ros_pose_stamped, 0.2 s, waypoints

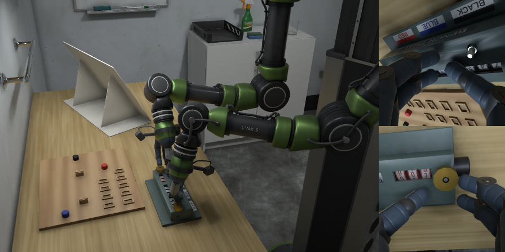R 391 -324 61, 0 0 -100, -36 -93 0, 30, tips 0 -23 146, 12 25 147, -12 23 147. L 432 -222 62, -15 -40 -90, 75 55 -37, 6, tips 0 13 146, 12 -11 146, -12 -11 147. Base. Camera 963 460 710, -57 -67 -47, -77 64 1
right_pose: {position: {x: 0.3910, y: -0.3241, z: 0.0613}, orientation: {x: 0.983, y: -0.182, z: 0.001, w: 0.001}}
right_gripper: {position: 0.0302}
right_thumb: {thumb_x: 0.0000, thumb_y: -0.0230, thumb_z: 0.1455}
right_index: {index_x: 0.0115, index_y: 0.0253, index_z: 0.1473}
right_middle: {middle_x: -0.0115, middle_y: 0.0233, middle_z: 0.1468}
left_pose: {position: {x: 0.4323, y: -0.2217, z: 0.0625}, orientation: {x: 0.424, y: 0.879, z: -0.217, w: 0.019}}
left_gripper: {position: 0.0064}
left_thumb: {thumb_x: 0.0000, thumb_y: 0.0126, thumb_z: 0.1458}
left_index: {index_x: 0.0115, index_y: -0.0109, index_z: 0.1464}
left_middle: {middle_x: -0.0115, middle_y: -0.0108, middle_z: 0.1465}
base: {forward: 0.0000, left: 0.0000, turn_left: 0.000}

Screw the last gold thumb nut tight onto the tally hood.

right_pose: {position: {x: 0.4035, y: -0.3457, z: 0.0609}, orientation: {x: 0.983, y: -0.183, z: -0.001, w: 0.000}}
right_gripper: {position: 0.0270}
right_thumb: {thumb_x: 0.0000, thumb_y: -0.0231, thumb_z: 0.1455}
right_index: {index_x: 0.0115, index_y: 0.0212, index_z: 0.1467}
right_middle: {middle_x: -0.0115, middle_y: 0.0209, middle_z: 0.1459}
left_pose: {position: {x: 0.4320, y: -0.2196, z: 0.0526}, orientation: {x: 0.423, y: 0.880, z: -0.216, w: 0.017}}
left_gripper: {position: 0.0351}
left_thumb: {thumb_x: 0.0000, thumb_y: 0.0418, thumb_z: 0.1508}
left_index: {index_x: 0.0115, index_y: -0.0108, index_z: 0.1457}
left_middle: {middle_x: -0.0115, middle_y: -0.0102, middle_z: 0.1458}
base: {forward: -0.0001, left: 0.0001, turn_left: 0.000}
